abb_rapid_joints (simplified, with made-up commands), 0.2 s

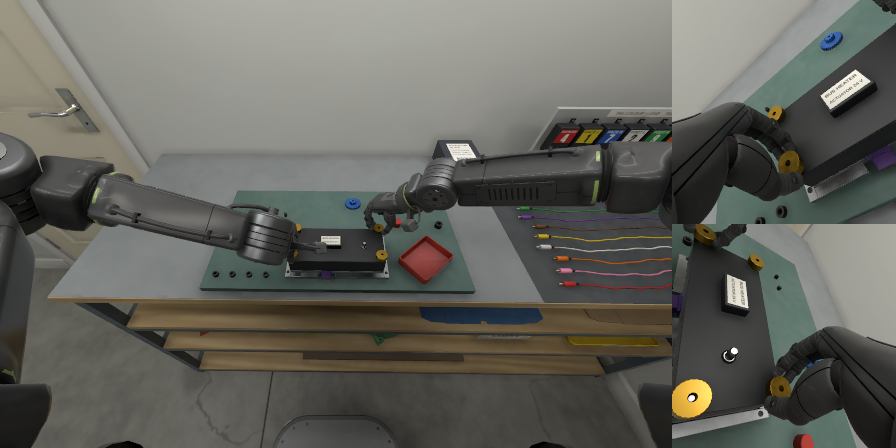R joints 105 40 -125 104 84 -28 17, 529 -101 92, -1 -2 -100, 64 77 -2, 18, tips 12 24 104, 20 53 106, 6 56 105, -8 34 48, -18 35 43. L joints 101 36 -119 127 45 -75 109, 457 98 91, -1 -1 -100, -99 -10 1, 18, tips 11 -24 105, 21 -54 105, 5 -55 105, -8 -34 48, -18 -34 43. Torso joints 743. Base. Head 0 49. Camera 133 0 560, 66 0 -75, 0 -100 0
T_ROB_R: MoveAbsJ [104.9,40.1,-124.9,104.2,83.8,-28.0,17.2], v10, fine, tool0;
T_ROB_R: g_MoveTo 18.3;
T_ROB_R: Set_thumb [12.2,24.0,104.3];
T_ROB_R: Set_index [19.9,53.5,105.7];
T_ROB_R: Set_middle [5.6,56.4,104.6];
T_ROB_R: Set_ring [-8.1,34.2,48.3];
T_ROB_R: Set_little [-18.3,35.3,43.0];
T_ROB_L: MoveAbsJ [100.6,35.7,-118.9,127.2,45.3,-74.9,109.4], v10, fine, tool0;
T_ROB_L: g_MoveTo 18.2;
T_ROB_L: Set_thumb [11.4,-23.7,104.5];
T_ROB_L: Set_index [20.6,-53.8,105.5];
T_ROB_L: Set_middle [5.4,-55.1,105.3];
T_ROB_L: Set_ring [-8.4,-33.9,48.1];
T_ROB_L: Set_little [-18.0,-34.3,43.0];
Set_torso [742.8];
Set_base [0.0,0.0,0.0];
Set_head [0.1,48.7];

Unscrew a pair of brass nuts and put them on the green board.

T_ROB_R: MoveAbsJ [95.0,41.5,-111.9,93.5,115.0,-39.0,-37.0], v300, fine, tool0;
T_ROB_R: g_MoveTo 3.4;
T_ROB_R: Set_thumb [13.4,37.6,100.1];
T_ROB_R: Set_index [18.7,46.5,103.7];
T_ROB_R: Set_middle [5.5,49.8,102.4];
T_ROB_R: Set_ring [-8.1,34.5,48.1];
T_ROB_R: Set_little [-18.1,35.6,42.8];
T_ROB_L: MoveAbsJ [106.9,25.6,-124.6,123.7,55.2,-79.9,129.6], v300, fine, tool0;
T_ROB_L: g_MoveTo 3.2;
T_ROB_L: Set_thumb [14.6,-39.9,99.6];
T_ROB_L: Set_index [18.3,-45.3,103.3];
T_ROB_L: Set_middle [4.9,-46.4,101.6];
T_ROB_L: Set_ring [-8.4,-34.2,47.9];
T_ROB_L: Set_little [-17.4,-33.7,43.3];
Set_base [0.1,0.0,0.0];
Set_head [0.0,48.7];
